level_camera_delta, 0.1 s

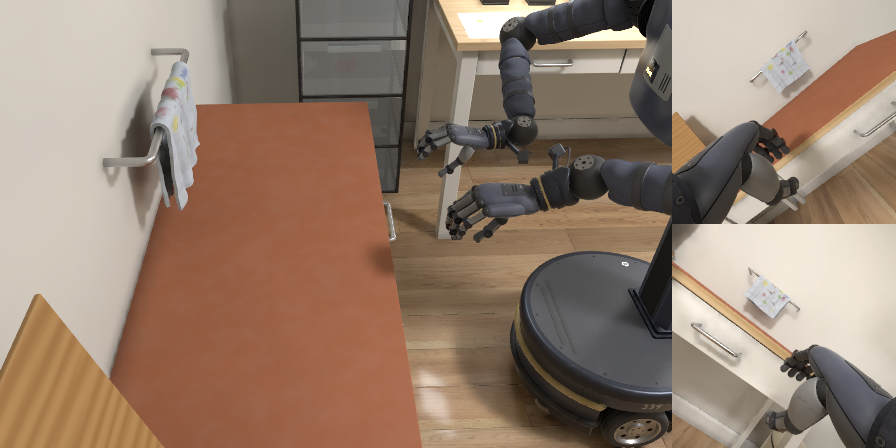R 232 848 1265, -70 71 -9, -70 -71 -9, 61, tips 15 9 125, 21 85 125, 4 85 125, -13 85 122, -27 86 110. L 234 728 874, -42 91 2, 90 42 -5, 36, tips 15 -22 124, 21 -72 125, 4 -72 125, -12 -72 122, -28 -74 109. Base. Camera 1550, 0 63 77, 100 0 0

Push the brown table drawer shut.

done
